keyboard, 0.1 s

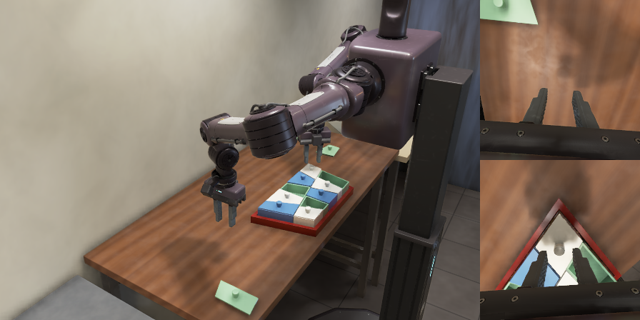R 260 788 1503, 0 100 0, 99 0 13, 36. L -48 756 1080, 0 100 0, -83 0 56, 36. Base. Camera 1739, 0 46 89, 100 1 0

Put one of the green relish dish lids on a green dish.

R> d6 w15 q2
